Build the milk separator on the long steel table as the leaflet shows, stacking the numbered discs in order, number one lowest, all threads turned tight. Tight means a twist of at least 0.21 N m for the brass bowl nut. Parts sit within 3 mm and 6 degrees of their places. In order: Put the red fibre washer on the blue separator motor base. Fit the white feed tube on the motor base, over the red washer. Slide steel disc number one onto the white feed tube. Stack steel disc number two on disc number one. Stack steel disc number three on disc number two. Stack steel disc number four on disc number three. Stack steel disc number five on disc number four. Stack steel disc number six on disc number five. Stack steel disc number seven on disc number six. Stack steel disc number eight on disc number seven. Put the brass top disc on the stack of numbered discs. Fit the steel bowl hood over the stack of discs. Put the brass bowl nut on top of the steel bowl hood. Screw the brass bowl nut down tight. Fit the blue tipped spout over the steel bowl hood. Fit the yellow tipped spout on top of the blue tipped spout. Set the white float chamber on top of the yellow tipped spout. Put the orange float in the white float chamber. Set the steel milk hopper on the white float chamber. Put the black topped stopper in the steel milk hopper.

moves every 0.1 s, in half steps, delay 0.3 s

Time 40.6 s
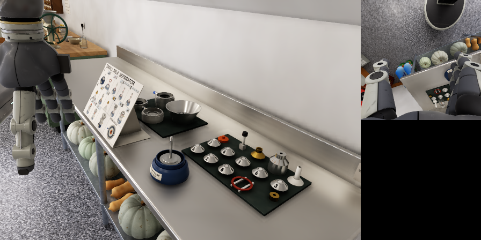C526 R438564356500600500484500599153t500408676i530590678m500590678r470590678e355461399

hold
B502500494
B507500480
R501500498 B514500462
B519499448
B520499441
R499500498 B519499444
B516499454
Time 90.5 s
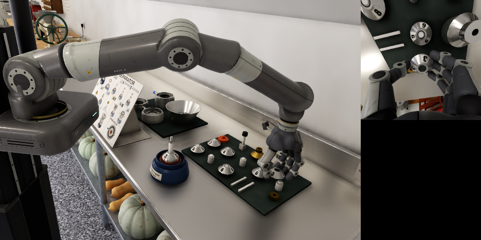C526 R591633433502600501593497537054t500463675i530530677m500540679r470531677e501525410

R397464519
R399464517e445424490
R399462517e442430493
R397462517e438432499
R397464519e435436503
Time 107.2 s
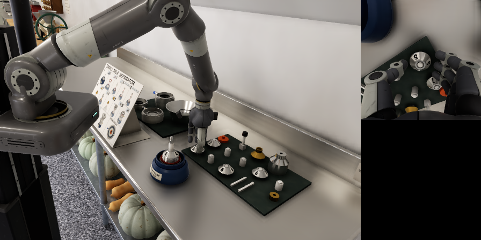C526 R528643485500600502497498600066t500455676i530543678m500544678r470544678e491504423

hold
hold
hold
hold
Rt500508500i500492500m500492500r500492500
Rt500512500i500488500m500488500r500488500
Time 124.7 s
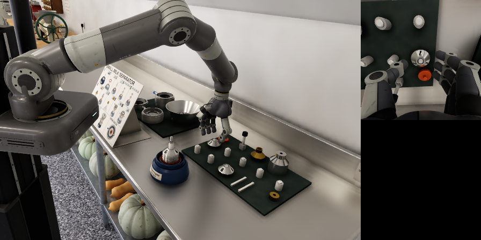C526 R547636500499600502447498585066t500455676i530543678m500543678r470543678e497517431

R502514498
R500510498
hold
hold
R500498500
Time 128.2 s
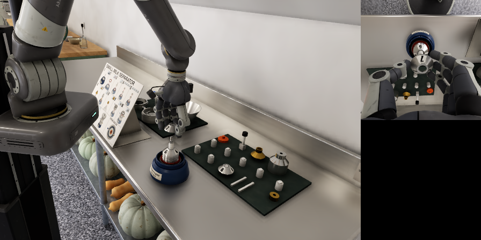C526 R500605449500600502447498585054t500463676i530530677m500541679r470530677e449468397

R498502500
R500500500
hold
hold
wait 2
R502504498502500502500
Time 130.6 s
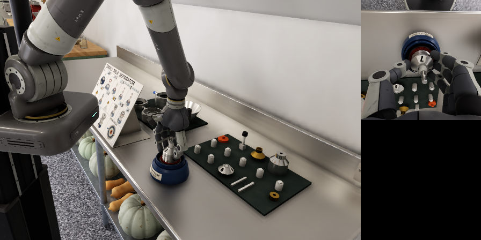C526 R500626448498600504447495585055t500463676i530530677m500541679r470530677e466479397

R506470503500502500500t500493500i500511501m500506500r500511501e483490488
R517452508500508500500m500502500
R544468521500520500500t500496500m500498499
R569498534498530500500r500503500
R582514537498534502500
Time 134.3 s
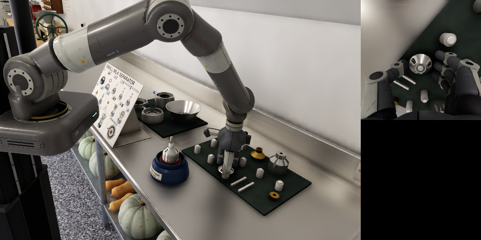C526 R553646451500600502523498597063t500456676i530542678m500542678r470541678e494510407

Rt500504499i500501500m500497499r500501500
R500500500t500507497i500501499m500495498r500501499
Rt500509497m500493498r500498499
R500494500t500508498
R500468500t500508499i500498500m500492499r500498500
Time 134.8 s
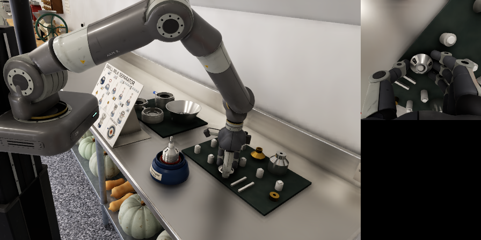C526 R553646451500600502523498597055t500461677i530532678m500539679r470532678e494510407

R494440501
R466430498m500491499
R436432497
R422436495
R416442495
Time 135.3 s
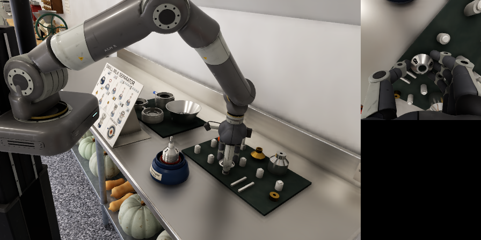C526 R552637451501600502523497597054t500463676i530530678m500540678r470530677e491505406

R414444496
R414442496e433436490
R414442496e428440492
R416444497e424442497
R418446497e419446501
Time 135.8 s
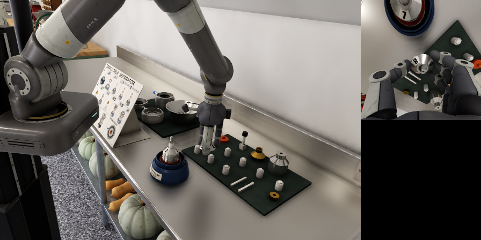C526 R530620450501600502523497597054t500464676i530530678m500540679r470530677e475485404

R420448497e417450505
R426460496e427460508
R436478497e443472510
R460506499e477490505
R480526500500500502500e510506499
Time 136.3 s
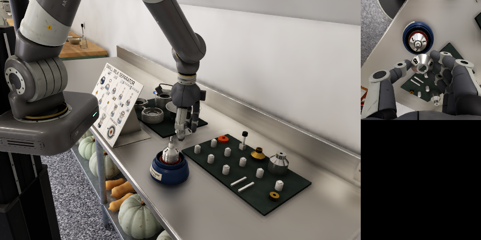C526 R508605449502600502523497597054t500464676i530530678m500540679r470529677e452469404

R492528499
R498520500
hold
R500502500
hold
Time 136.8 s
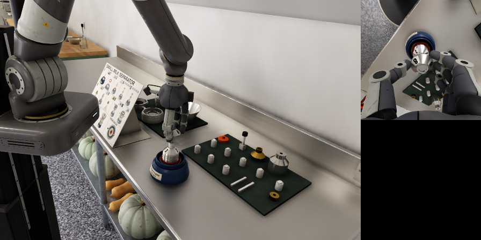C526 R500608449501600502523498597054t500464676i530530678m500540679r470529677e447466405

hold
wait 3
R500504498502500500500
R500510496504500500500
R500532496
R500552498
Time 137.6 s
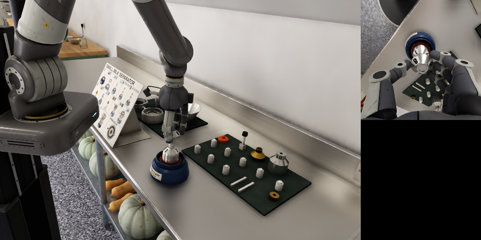C526 R499609449500600502523498597054t500464676i530530678m500540679r470529677e448466405

R500556502
R500550502
R498538500
R500526498
R500514498
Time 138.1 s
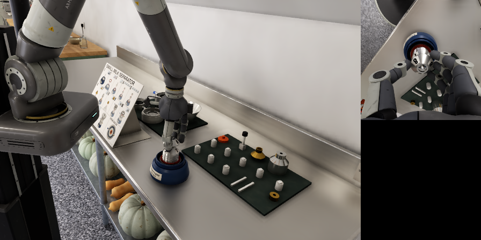C526 R500619448500600504523496597054t500464676i530530678m500540679r470529677e457471404

hold
hold
hold
R500498500t500505499m500492499
Rt500502500m500497500
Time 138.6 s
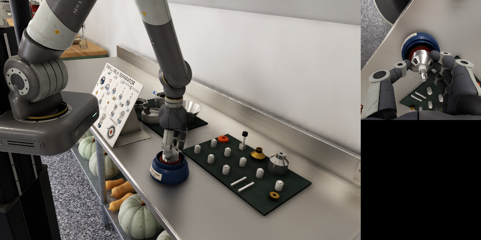C526 R500625448500600504523496597054t500464676i530530678m500540679r470529677e462474405

R500496500t500499500i500501500m500501500r500501500
Rt500498500i500502500m500502500r500503500
R500496500t500496500i500504500m500503500r500504500
R502492500t500495500i500505500m500504500r500505500
R510470503t500493499i500511500m500506499r500511500
R523450509m500503499
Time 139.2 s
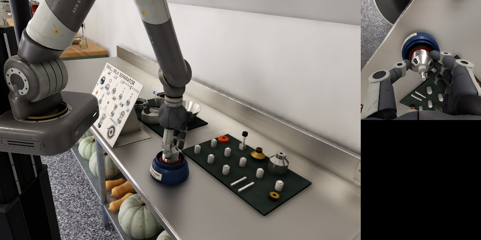C526 R500625448500600504523496597057t500462676i530531678m500542679r470530677e461474405

R556464518t500496500m500499500
R589490530i500504500m500497500
R607506536m500497500
R607506536502500500500r500501501
R603504536
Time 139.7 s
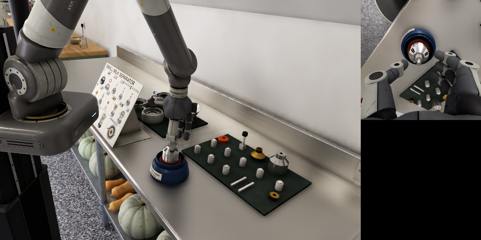C526 R503617450501600504522496597068t500456676i530541678m500547678r470541677e459472404

R603504534
R605506536
R605506536500500496500
R603504536e552562524
R603504534
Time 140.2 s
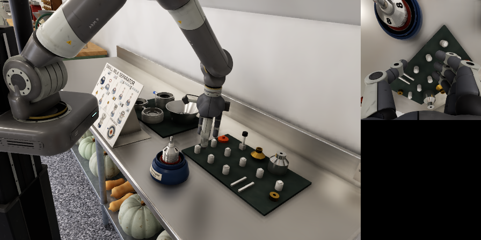C526 R535618460499600505523496597067t500454676i530543678m500544678r470543678e477486407

R605506534
R603506536
R595504533
R585502528502500496500
R578506525
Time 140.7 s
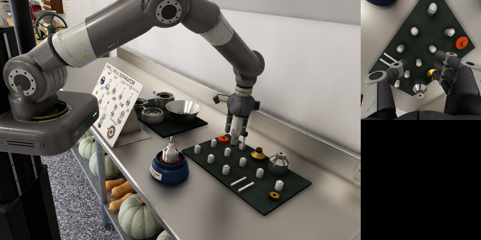C526 R564619470500600505523495597067t500454676i530543678m500544678r470543678e492505416

R566514522
R556522520
R539532514
R521538506
R510532501
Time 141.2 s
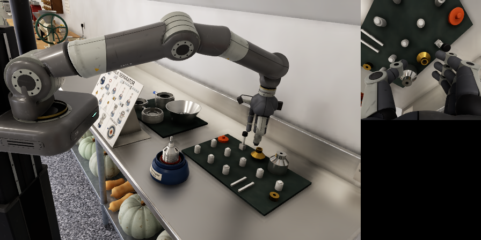C526 R585621477500600506522494597067t500454676i530543678m500544678r470543678e500528430

R504520500
hold
R502502500
hold
R500500498
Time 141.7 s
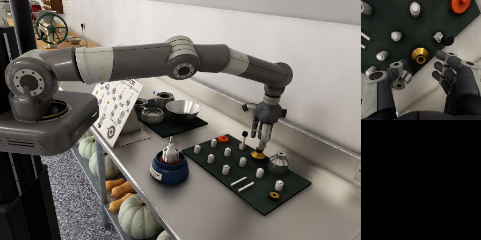C526 R592630480501600506522494597067t500454676i530543678m500544678r470543678e502542437

hold
hold
hold
R500512500t500509500i500492501m500492500r500491500
R500524500t500512500i500488501m500488500r500488500
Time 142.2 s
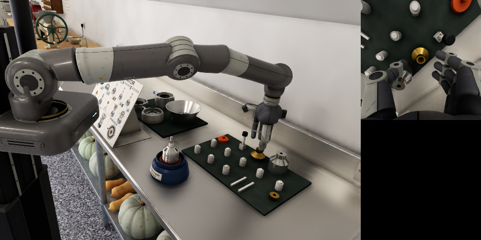C526 R592630479501600506522494597067t500454676i530543678m500544678r470543678e502542437

R500528500t500503500i500499500m500498500r500499500
R500528500t500510498i500495499m500495499r500495499
R500526500t500504500i500496500m500496500r500497500
R500520500t500510498i500493499m500494499r500493499
R500512500t500520494i500488498m500488498r500488498
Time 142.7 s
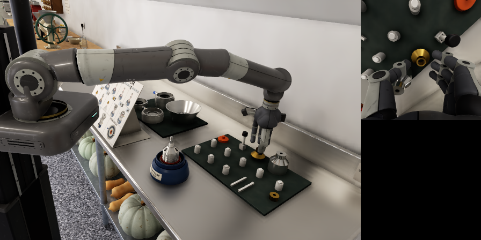C526 R592635479501600506522494597052t500462676i530537678m500537678r470536678e502544437

Rt500503500i500498500m500499500r500498500
Rt500495502i500502501m500501501r500502501
Rr500505501
Rt500501502i500497501m500497501r500496501
Rt500511500i500488500m500488500r500488500
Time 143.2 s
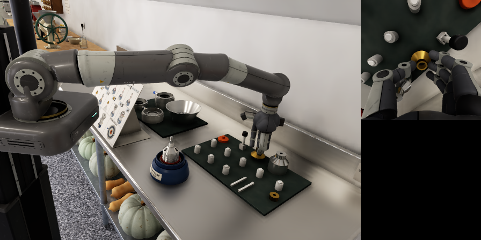C526 R592639480501600506522494597030t500475673i530528677m500529677r470527677e502547438

Rm500488500r500488500
Rt500502499i500498499m500498499r500498499
Rt500504499i500499499m500498499r500499499
Rt500507497i500498499m500496498r500498499
R500494500t500509497i500496499m500494499r500496499
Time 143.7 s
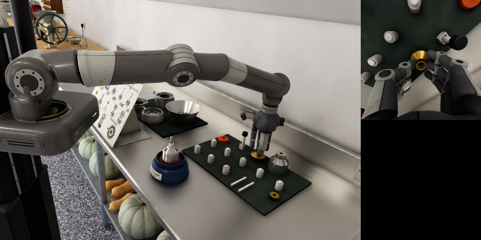C526 R592639480502600506522494597024t500477676i530521678m500523679r470520678e502547438

R498466498i500496499m500493498r500496499
R494440497t500507498
R477444491m500491498
R459464487i500499500r500499500
R453472485i500499500r500499500e490422449
